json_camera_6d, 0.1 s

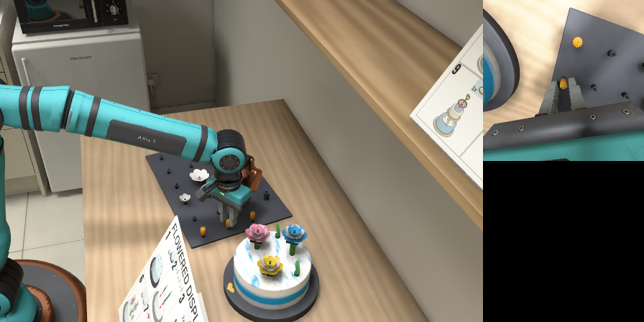R -35 154 1335, -1 79 61, -80 -37 46, 20. Camera 982, 1 -79 -61
{"arm": {"position": [-0.035, 0.154, 1.335], "rotation": [-0.595, 0.485, -0.641, -0.804, -0.373, 0.463], "gripper": 0.020}}

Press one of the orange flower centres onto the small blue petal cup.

{"arm": {"position": [-0.035, 0.157, 1.337], "rotation": [-0.595, 0.485, -0.641, -0.804, -0.373, 0.464], "gripper": 0.020}}
